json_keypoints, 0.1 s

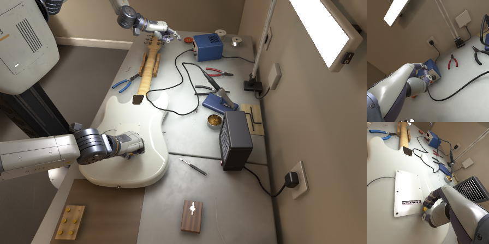R 511 -123 82, 0 0 -100, 35 94 0, 17, tips 15 31 124, 24 63 126, 6 63 125, -10 40 66, -22 39 60. L 429 465 138, 32 20 -93, -79 -48 -37, 0, tips 33 -78 94, 29 -110 121, 5 -40 64, -10 -37 59, -22 -37 54. Base. Camera 791 -405 716, -19 58 -79, 95 31 0
{"right": {"points": [511.0, -122.7, 201.6, 504.5, -140.2, 81.6, 517.6, -105.6, 81.6], "thumb": [15.2, 30.8, 124.1], "index": [23.8, 62.6, 125.7], "middle": [6.4, 62.9, 125.4], "ring": [-9.5, 40.3, 65.7], "little": [-21.5, 39.0, 59.6]}, "left": {"points": [391.1, 441.3, 249.2, 421.5, 459.9, 134.1, 437.3, 469.6, 141.6], "thumb": [33.0, -78.1, 94.5], "index": [29.2, -110.4, 121.0], "middle": [5.3, -40.4, 64.0], "ring": [-10.0, -37.3, 59.0], "little": [-21.9, -37.2, 54.0]}, "base": [0.0, 0.0, 0.000]}

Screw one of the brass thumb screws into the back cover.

{"right": {"points": [510.9, -124.5, 201.7, 510.0, -143.2, 81.7, 512.1, -106.3, 81.7], "thumb": [15.6, 30.3, 124.7], "index": [23.9, 63.1, 125.6], "middle": [6.4, 62.8, 125.4], "ring": [-9.5, 40.3, 65.8], "little": [-21.4, 39.0, 59.7]}, "left": {"points": [391.2, 440.9, 249.2, 421.6, 459.5, 134.2, 437.4, 469.2, 141.7], "thumb": [33.2, -78.3, 94.8], "index": [29.1, -110.7, 120.7], "middle": [5.3, -40.4, 63.9], "ring": [-10.1, -37.4, 58.8], "little": [-21.7, -37.0, 54.4]}, "base": [0.0, -0.2, 0.000]}
